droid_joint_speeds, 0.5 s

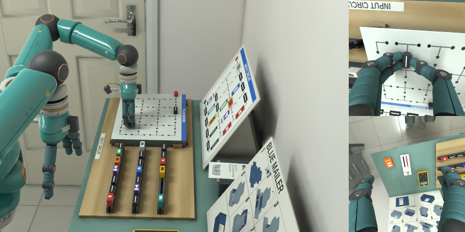R joints 149 71 -74 107 131 -107 -14, 372 -146 305, 0 0 -100, 0 100 0, 126, tips 0 -75 146, 12 74 147, -12 74 147. L joints 102 123 -82 119 -70 76 116, 365 456 60, 3 -8 -100, -14 99 -8, 12, tips 0 14 144, 12 -15 147, -12 -15 146. Torso joints 389. Base. Camera 730 -906 931, -13 84 -52, 99 16 2

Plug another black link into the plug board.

[0.00, 0.00, 0.00, 0.00, 0.00, 0.00, 0.00, 0.00, 0.000, 0.000, 0.000, 0.000, 0.000, 0.000, 0.000, 0.000, 0.000, 0.06, -0.11, 0.20, 0.03, 0.05, 0.22, -0.11, 0.65, 0.000, 0.035, 0.004, 0.000, -0.030, 0.000, 0.000, -0.030, 0.000, 0.000, 0.000, 0.000, 0.000]
